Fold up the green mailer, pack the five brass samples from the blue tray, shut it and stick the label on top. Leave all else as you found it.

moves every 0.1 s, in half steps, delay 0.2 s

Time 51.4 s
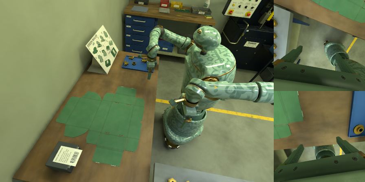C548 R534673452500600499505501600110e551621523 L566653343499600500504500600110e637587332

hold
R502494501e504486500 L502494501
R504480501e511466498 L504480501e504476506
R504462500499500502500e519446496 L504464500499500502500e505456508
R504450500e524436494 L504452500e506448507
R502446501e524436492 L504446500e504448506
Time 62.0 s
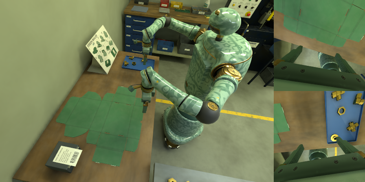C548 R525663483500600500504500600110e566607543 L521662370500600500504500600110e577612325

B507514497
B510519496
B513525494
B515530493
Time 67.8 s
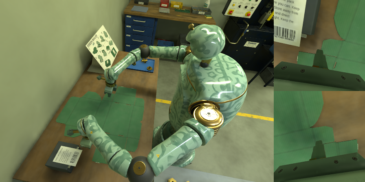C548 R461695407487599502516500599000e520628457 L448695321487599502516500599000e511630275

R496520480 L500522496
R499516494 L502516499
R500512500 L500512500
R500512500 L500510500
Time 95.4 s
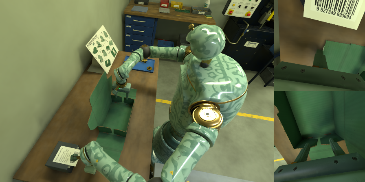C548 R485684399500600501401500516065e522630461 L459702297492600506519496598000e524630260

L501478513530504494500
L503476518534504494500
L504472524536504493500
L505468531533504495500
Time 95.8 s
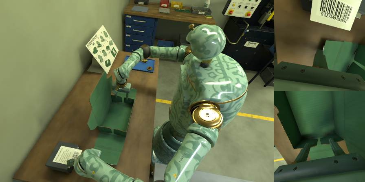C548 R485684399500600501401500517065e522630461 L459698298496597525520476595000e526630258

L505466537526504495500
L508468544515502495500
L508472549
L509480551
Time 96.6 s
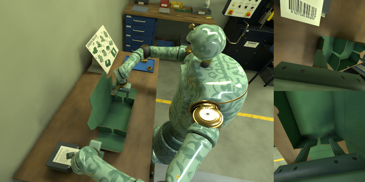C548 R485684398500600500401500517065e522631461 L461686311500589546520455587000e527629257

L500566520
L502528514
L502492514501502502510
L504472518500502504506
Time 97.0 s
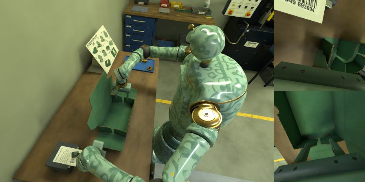C548 R485684398500600500401500517065e522631461 L462698315501589546520455587000e525632259

L503464523497500508507
L505460526497500512500
L504462529497500512500
L502476521497500508500
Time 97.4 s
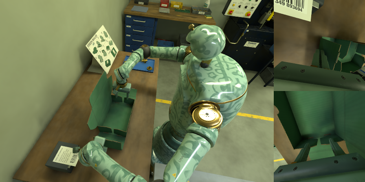C548 R485684398500600500401500517065e522631461 L463692318497590544522457588010e526631259

hold
hold
hold
hold
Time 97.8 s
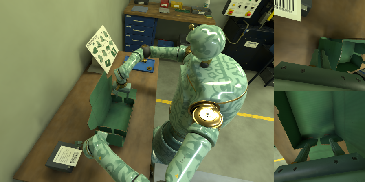C548 R485684398500600500401500517065e522631461 L463687321492590543524460589010e527628257

hold
L500480520500500511530
L503462536499500522540
L502470545500500524540
L504492549502500521520
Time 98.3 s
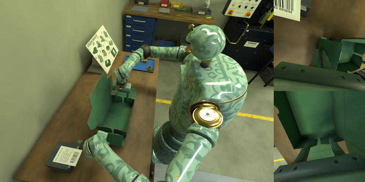C548 R485684398500600500401500517065e522631461 L463686322489590543526461588016e527628257

L506506559507502517500
L509510566509504516500
L511512565508502514500
L512514558503500512500
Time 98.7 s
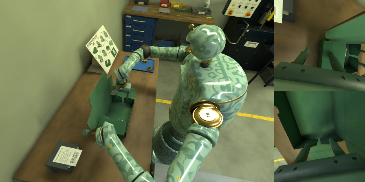C548 R485684398500600500401500517065e522631461 L464682333474586544532464588067e527629257

L512516543489496509500
L509520526476490506500
L507524510470486506500
L504526500468484507496e466498537
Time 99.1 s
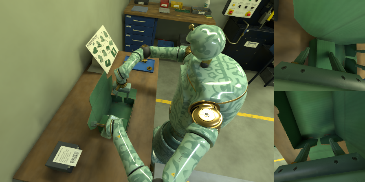C548 R485684398500600500401500517065e522631461 L466685345466583544534467588066e524632260

L502528495467484505500
L502528490469486505483
L500530485474488505500
L499526483478490505486
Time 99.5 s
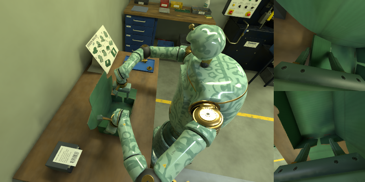C548 R485684398500600500401500517065e522631461 L468690346458588521525489596063e517632268

L499522483479490502500
L498518486483492501488
L496520486489496500500
L496524491
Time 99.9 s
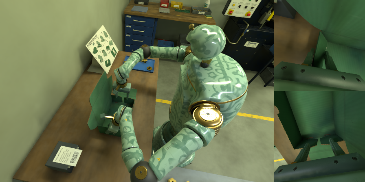C548 R485684398500600500401500517065e522631461 L468695343454589502516506598034e513634273

L495528493
L496530495
L498528496
L498526496
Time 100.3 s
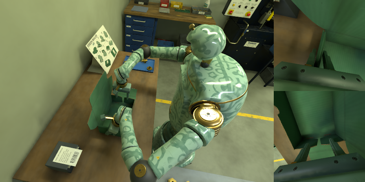C548 R485684398500600500401500517065e522631461 L467697341453589498515510598023e513635274

L498524496
L498522496498498501500
hold
hold
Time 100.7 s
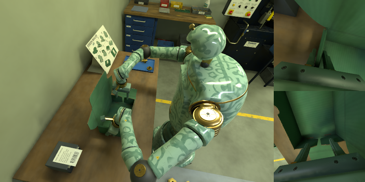C548 R485684398501600500401501517065e522631460 L467699341454589498515510598023e513636274

hold
hold
L497520499499500503490
L497520499499500503490
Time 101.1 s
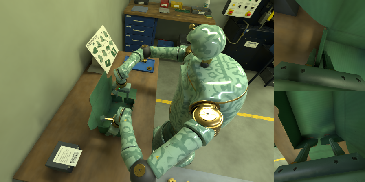C548 R485684398501600500401501517065e522631460 L467699341454589497514510598023e513636274

L497520499499500503490
L498520501499498503491
L498520501497498503491
L498520501497500503492
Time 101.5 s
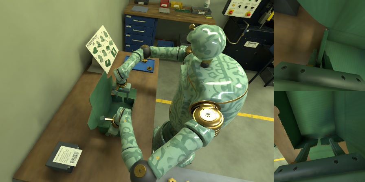C548 R485684398501600500401501517065e522631460 L467699340455589498515510598017e513636274

L498520501495498504493
L498520501492496506494
L498520501492494506512
L498522501
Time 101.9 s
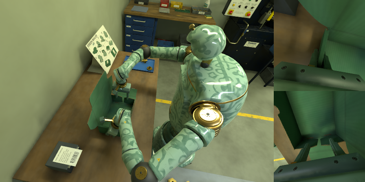C548 R485684398501600500401501516065e522631460 L467699340456590502517506598012e514636273

hold
L498520501
hold
hold
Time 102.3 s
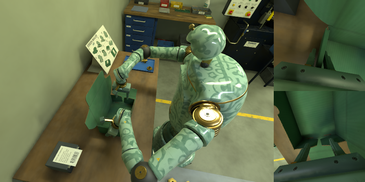C548 R485684398501600500401501517065e522631460 L467700340455589500516508598024e514636273

hold
L497520503
L497522503495496504476
hold
hold
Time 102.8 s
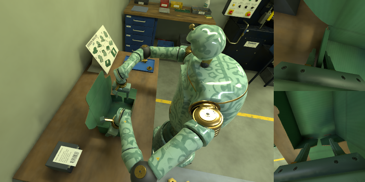C548 R485684398501600500401501517065e522631460 L467700340455589499516509598024e514636274

L497522497493496505500
hold
hold
hold
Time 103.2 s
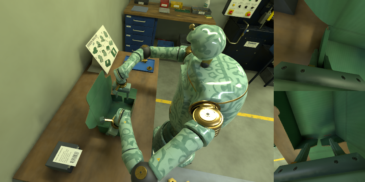C548 R485684398501600500401501517065e522631461 L467700341456590503517506598012e514636273

hold
L496522495485492506508
hold
hold
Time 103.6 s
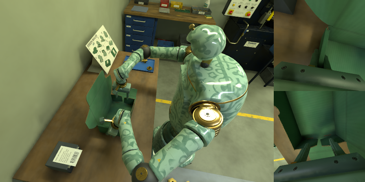C548 R485684398501600500401501517065e522631461 L467700341456590504518504598011e515636272

L497522497492494506508
hold
hold
hold
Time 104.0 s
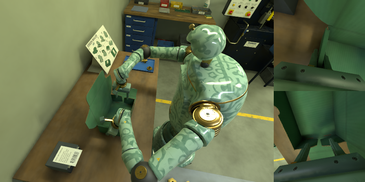C548 R485684398501600500401501517065e522631461 L467700341456590501517507598013e514636273

L497502499504500498513
R503514501 L497484499513504494500
R506488504 L495480498511504500500
R513466510500506504500 L497488499503502503473
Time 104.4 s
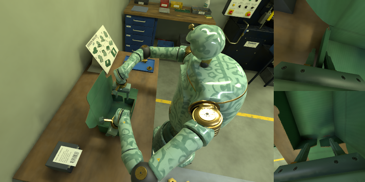C548 R485685399501600500401501517066e522631461 L468699341459591505518503598027e514636272

R516456528500534504500
R519460548497562503460
R520476561497576503460
R521490567497578503460
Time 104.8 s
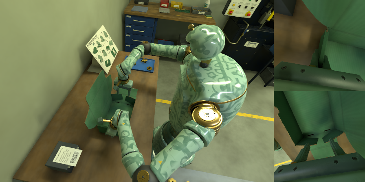C548 R488678403499600500406499534066e523626465 L467697341459591508520500598009e516634270

R521498569497578503500 L502504499
R521498569497578503500 L502506499
R519498570497578503460
R518498571499578503474 L500502500
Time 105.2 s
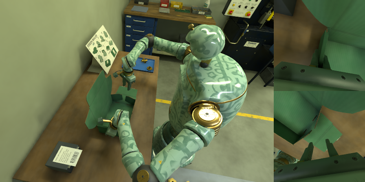C548 R493676417495600499440498580028e530620479 L467698341458591508520501598008e516635270

R511500570498576501500
R501504567496574502500
R484512564499558503500
R468518557501538502500
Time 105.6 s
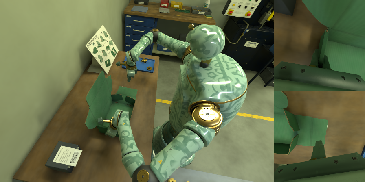C548 R495676433492600500495499600000e539615491 L467698341459591508520501598008e516635270

R465534546500518500500
R469548535
R483560521
R494566507
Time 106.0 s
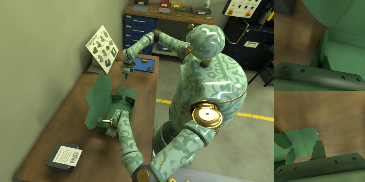C548 R489681444492600501520500598000e543617495 L467698341459591508520501598008e516635270

R500564500
R502558499
R502546499
R502532499
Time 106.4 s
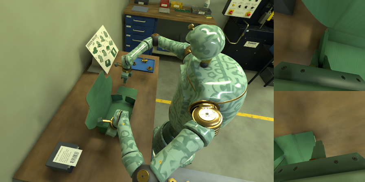C548 R487695446492600502520500598000e543625494 L467698341459591508520501598008e516635270

R501522497
R500516500
R502512499
R502510499
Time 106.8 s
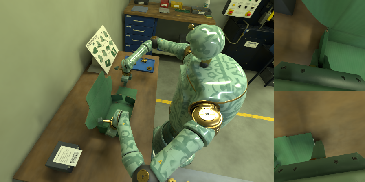C548 R487702446492600502520500598000e543629493 L467698341459591508520501598008e516635270

R502508499
hold
hold
R504494498
R507478497500494500500
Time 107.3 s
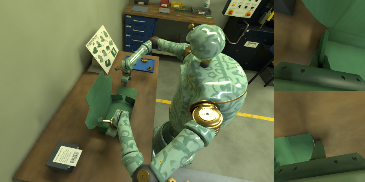C548 R487703446491600502520500598000e543630493 L467698341459591508520501598008e516635270

R509460492502468499500
R514454483501440497540
R515460474502428495540
R517470464502426495540
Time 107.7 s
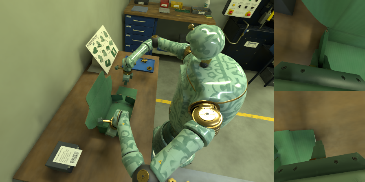C548 R489697445491600501503499600000e543628494 L467698341459591508520501598008e516635270

R513476455503426497511
R510482452503424497500
R503490451502426495500
R497496449502426495500
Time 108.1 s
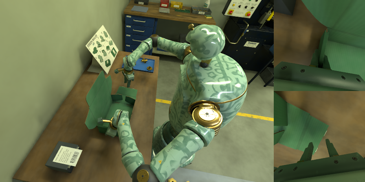C548 R492691436494600499449498586042e541626493 L467698341459591508520501598008e516635270

R495498448503426497500
R493498449503428497500
R493498449503442497500
R493500449501460497500
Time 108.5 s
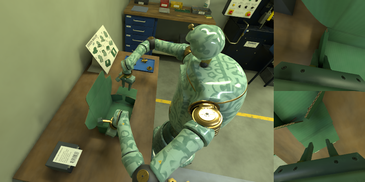C548 R491690425498600499411499545042e535627485 L467698341459591508520501598008e516635270

R493500449500480500500
R492500447
R488498438
R487498429
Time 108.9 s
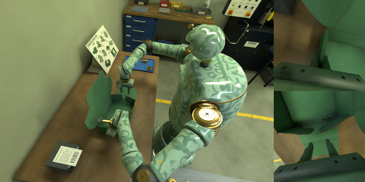C548 R490690414500600500402500520042e529629476 L467698341459591508520501598008e516635270

R487500434
R490500446
R493498464
R498498479
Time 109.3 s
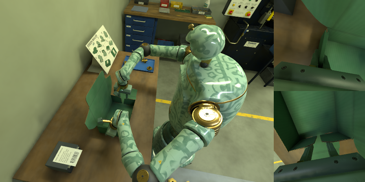C548 R487690400500600500402500521042e523629464 L467698341459591508520501598008e516635270

R499500492
R500500500
R504498520
R510498544
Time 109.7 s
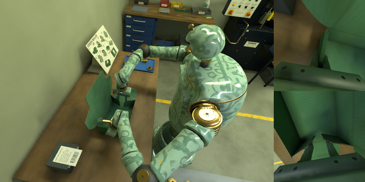C548 R486690396500600500402500521042e521629459 L467698341459591508520501598008e516635270

R513498560
R514498563500504500500e525506557
R514498563498532501500
R515500565498562501460
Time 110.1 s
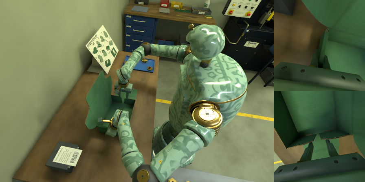C548 R488689406499600500402499521042e524629466 L467698341459591508520501598008e516635270

R512498567499576503460
R509500566497578503473
R506500565497576503500
R504502566499576503500
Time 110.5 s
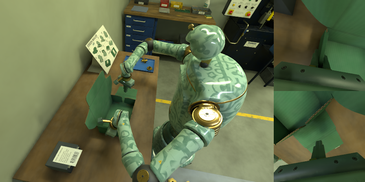C548 R490689420497600499422498563000e531627479 L467698341459591508520501598008e516635270

R502504565499578503500
R500506565497578503500
R493510564498576505500
R488518558498572505500
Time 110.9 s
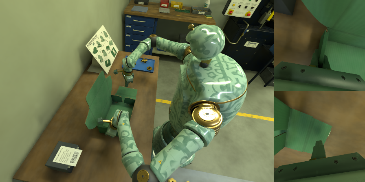C548 R491690434494600499470499596000e538624490 L467698341459591508520501598008e516635270

R486532543499554503500
R489540524500532500500
R494536511500514500500
R499528503
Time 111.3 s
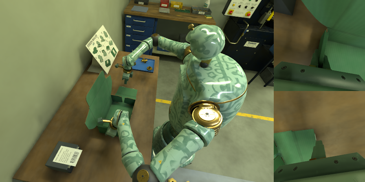C548 R488696446492600502517500599000e543625495 L467698341459591508520501598008e516635270

R501520502501500502500
R502516499
R502512499
R502510499
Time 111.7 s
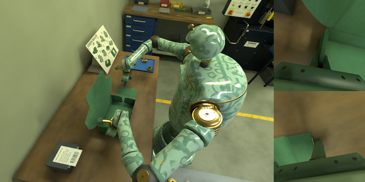C548 R488702447491600502521500598000e543629494 L467698341459591508520501598008e516635270

hold
hold
R497504488
R496500480
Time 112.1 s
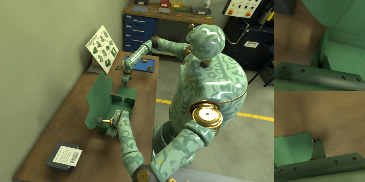C548 R488703447491600502521500598000e543629494 L467698341459591508520501598008e516635270

R496496480494500501500
R498492490490500502500
R500486496485498505500
R501484493478498505500
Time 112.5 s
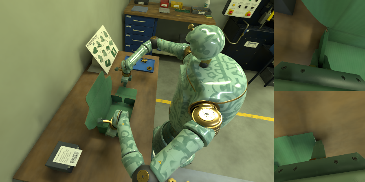C548 R487702444491600500521502598000e542630493 L467698340459591508520501598008e516635270

R500480491474498505500
R500478489467496505500
R498474486466496506500
R498470479464496507500
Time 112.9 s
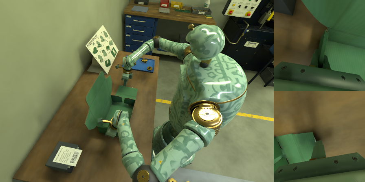C548 R487699444488598484519518597000e547630497 L467698340459591508520501598008e516635270

R496468471468498507500
R494466466475498507500
R492466457484498503500
R493472453
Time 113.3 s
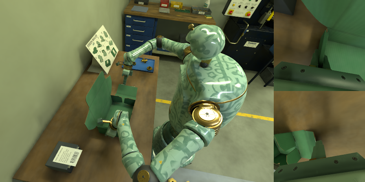C548 R486692440483591462515541590000e554632502 L467698340459591508520501598008e516635270

R493482453
R493494455
R493512468
R497532477
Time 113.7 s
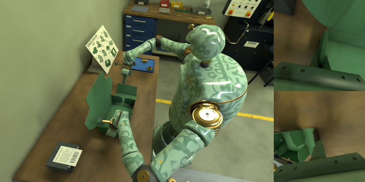C548 R485687431483589457514545588000e551631500 L467698340459591508520501598008e516635270

R499552483
R499556487
R499528487
R498494486501500502510
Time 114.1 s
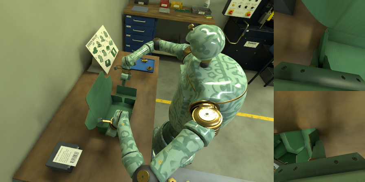C548 R484695427483589457515545588000e548634497 L467698340459591508520501598008e516635270

R497470482502500506506
R495460478505500507500
R494458476508500509508
R494462476509500511500
